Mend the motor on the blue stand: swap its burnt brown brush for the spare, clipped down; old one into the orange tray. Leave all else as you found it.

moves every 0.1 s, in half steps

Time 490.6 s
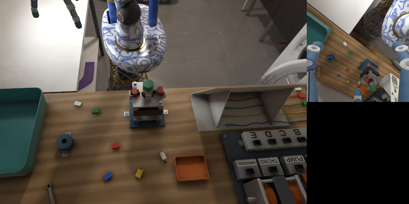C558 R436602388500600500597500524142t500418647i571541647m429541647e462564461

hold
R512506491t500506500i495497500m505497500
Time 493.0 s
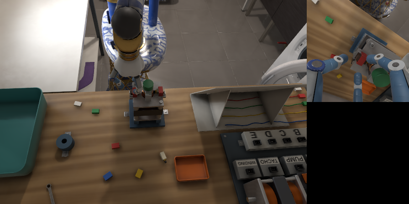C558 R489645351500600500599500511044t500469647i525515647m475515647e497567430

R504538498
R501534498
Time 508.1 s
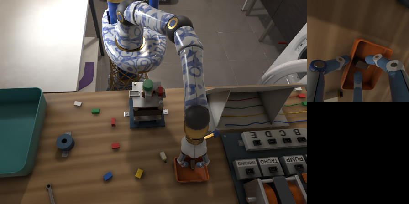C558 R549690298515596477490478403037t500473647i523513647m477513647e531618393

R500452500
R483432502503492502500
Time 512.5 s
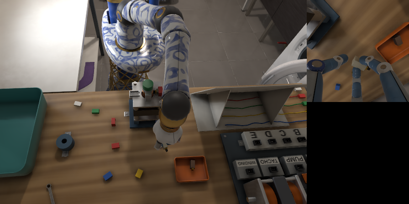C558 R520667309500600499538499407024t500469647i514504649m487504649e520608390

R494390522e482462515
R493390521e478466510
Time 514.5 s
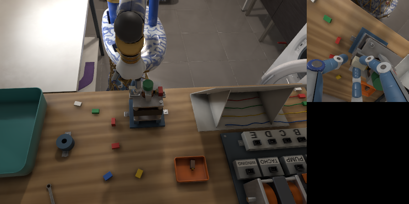C558 R491647350500600500599500511023t500469647i514504649m487504649e499568429

hold
R500500500
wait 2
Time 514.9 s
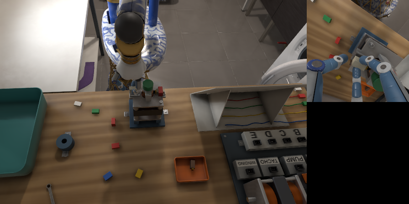C558 R491647350500600500599500511023t500469647i514504649m487504649e499568429

R503504499
R504508500
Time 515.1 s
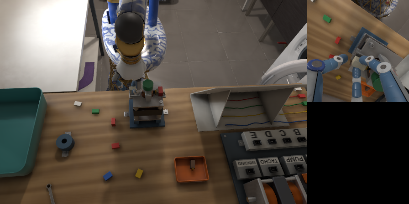C558 R491647350500600500599500511023t500469647i514504649m487504649e499568429

R504510500
R503508499
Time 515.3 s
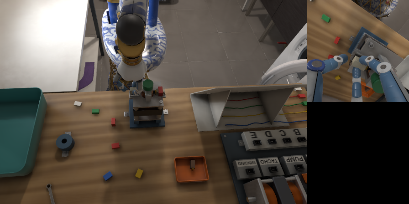C558 R491649350500600500599500511023t500469647i514504649m487504649e499568429

R503508499
R502508501
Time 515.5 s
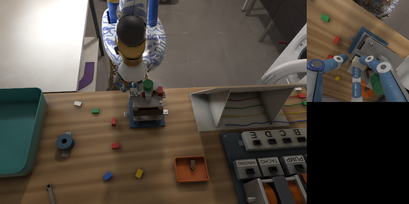C558 R492650350500600500599500511023t500469647i514504649m487504649e499568429

R499508502e507502500
R500508500
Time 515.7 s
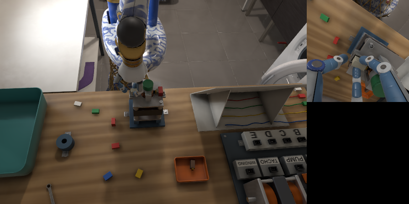C558 R492651350500600500599500511023t500469647i514504649m487504649e500569429

R500508500
R500508500
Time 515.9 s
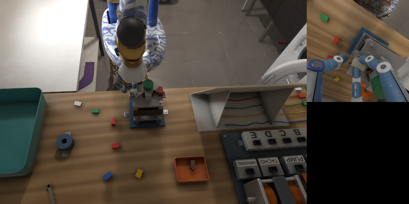C558 R492651350500600500599500511023t500469647i514504649m487504649e500569429

R500510500
R498508499
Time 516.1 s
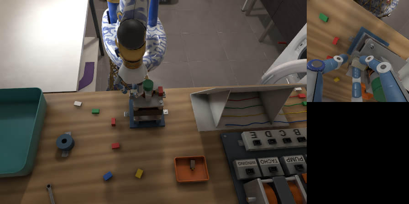C558 R492652350500600500599500511023t500469647i514504649m487504649e501569428

hold
hold
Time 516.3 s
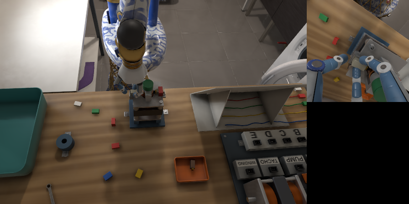C558 R492652350500600500599500511023t500469647i514504649m487504649e501569428

Ri493499498m507500498
R500504500i499500500m501500500
Rt500499500i501500500m499500500
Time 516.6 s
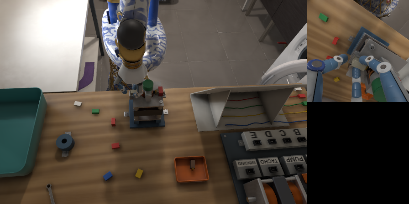C558 R492652350500600500599500511024t500469647i514504649m486504649e501569428

Rt500498500i502501500m499501500
Rt500497500i502502500m499502499
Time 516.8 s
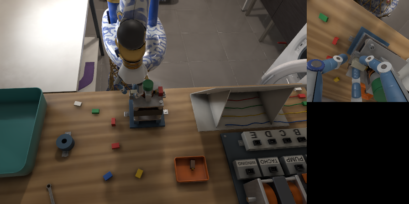C558 R492652350500600500599500511026t500468647i514504649m484504649e501569428

Rt500497500i503502500m499502499
Rt500492500i510508499m492507498
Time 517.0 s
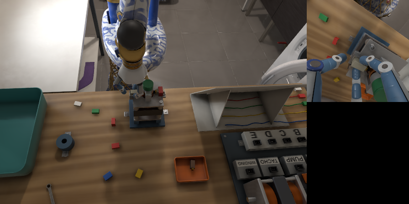C558 R492653350500600500599500511029t500466647i515504648m484505649e501569428

R498498499t500492500i516513498m486512497
R488478493t500495500m488510498
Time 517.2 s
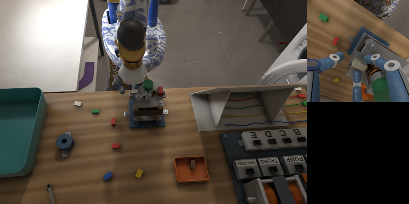C558 R491652350500600500599500511047t500460647i524512647m476512647e501569428

R470458485t500501500i507506499m493506499
R442468469t500503500i501501500m499502500
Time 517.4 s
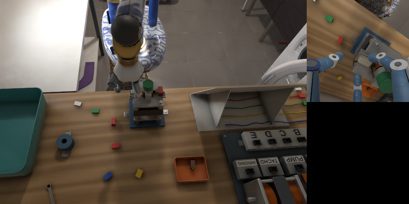C558 R487647348500600500599500511054t500460647i529516646m472515646e500569427

R418492458t500504500
R413522455t500504500e499526437
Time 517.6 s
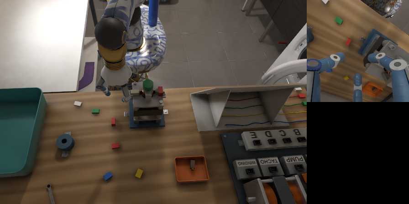C558 R477647343500600500599500511051t500463647i528515647m473516646e499571422

R422548460t500505500i499500500e500530436
R447576472t500505500e499530446
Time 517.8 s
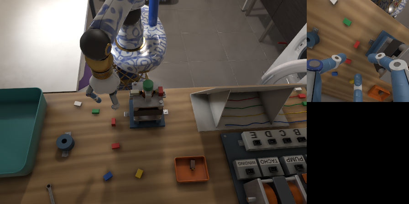C558 R470654339500600501599500511049t500466647i527515647m473516646e499574414

R470596485t500504500e503528458
R487600495e507524467
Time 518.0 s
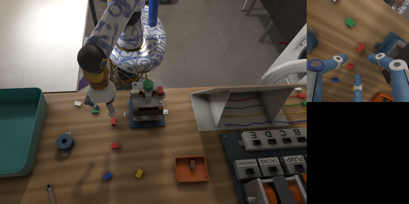C558 R467665338501600501599499511047t500468647i527516647m473516646e499578409

R498596499e510522471
R501578503e508520477
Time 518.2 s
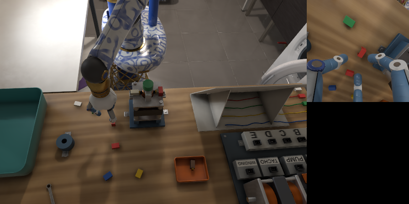C558 R467675338500600501599500511047t500469647i527516647m473516646e500581405

R501558503
R501530503
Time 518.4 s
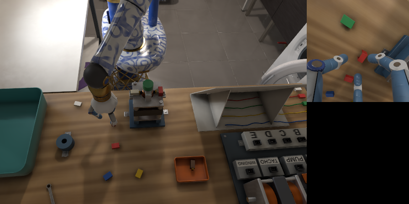C558 R467681338500600500599500511047t500469647i527516647m473516646e500583403

R500508500
R500500500
hold
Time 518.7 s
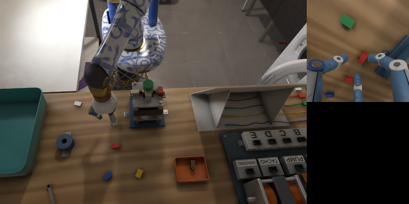C558 R467681338500600500599500511047t500469647i527516647m473516646e500583403

R500504500
R502522501
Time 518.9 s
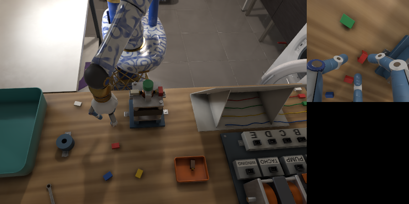C558 R467681338500600500599500511047t500469647i527516647m473516646e500583403

R502540501
R502542501
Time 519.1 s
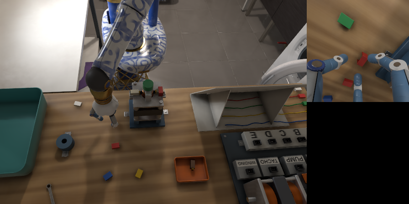C558 R467686338500600500599500511047t500469647i527516647m473516646e500584401

R500534500
R500526500
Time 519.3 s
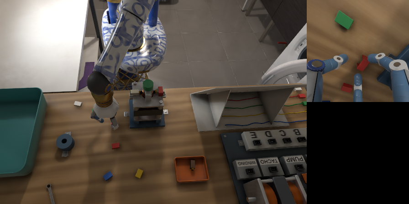C558 R467690338500600500599500511047t500469647i527516647m473516646e500586399

R500520500
R499510502
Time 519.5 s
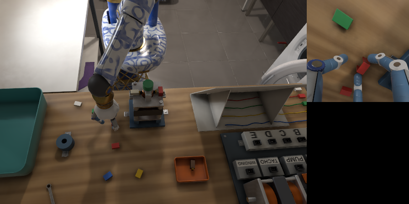C558 R467692338500600500599500511047t500469647i527516647m473516646e500587398

hold
hold
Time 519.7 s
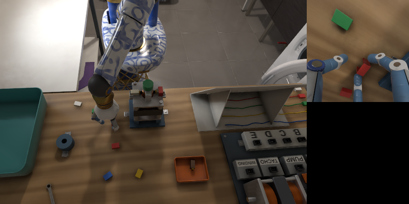C558 R467692338500600500599500511047t500469647i527516647m473516646e500587398

R500500500
Ri491495500m509495500
Ri492496502m507496502
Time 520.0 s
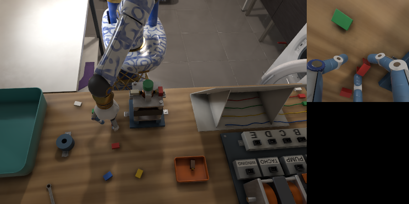C558 R467692338500600500599500511045t500469647i526515647m474515646e500587398

Ri492495501m508496501
Ri491495500m509495500
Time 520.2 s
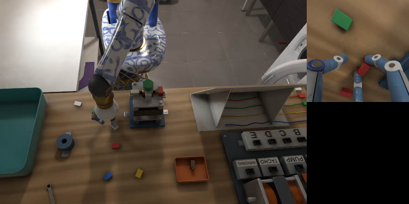C558 R467692338500600500599500511038t500469647i521512648m479512648e500587398

Ri489494498m510494499
Ri488495497m511495498
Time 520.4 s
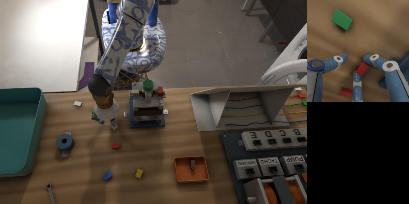C558 R467692338500600500599500511035t500469647i520509649m479510649e500587398

Rm513496497
Ri489498497m513498497
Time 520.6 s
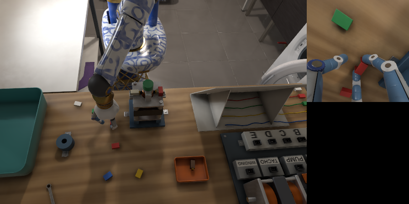C558 R467692338500600500599500511033t500469647i520507649m480508649e500587398

Ri489499497
hold
hold
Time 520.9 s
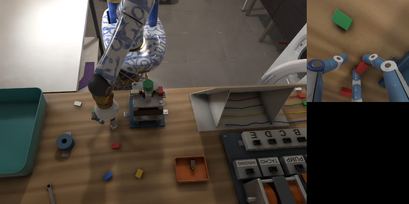C558 R467692338500600500599500511033t500469647i520508649m480508650e500587398

R500488500
R500470500e506490510
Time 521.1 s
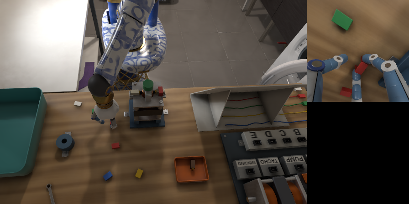C558 R467691338500600500599500511033t500469647i520508649m480508650e500586399

R500450500e505484519
R503436499e500478528
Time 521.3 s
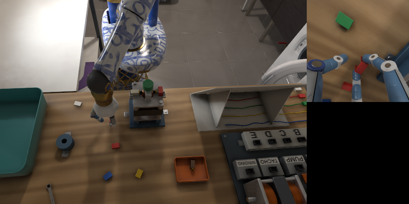C558 R467686338500600500599500511033t500469647i520508649m480508650e501584401

R508418502e499470538
R517402510e498464547
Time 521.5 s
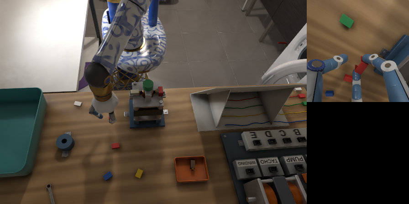C558 R468677338500600499599500511033t500469647i520508649m480508650e501581405

R530400520e502462557
R543404525
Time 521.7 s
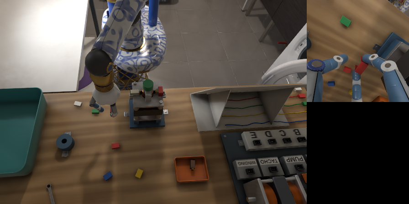C558 R471666340500600499599500511033t500469647i520508649m480508650e501577411

R554408531
R556414535
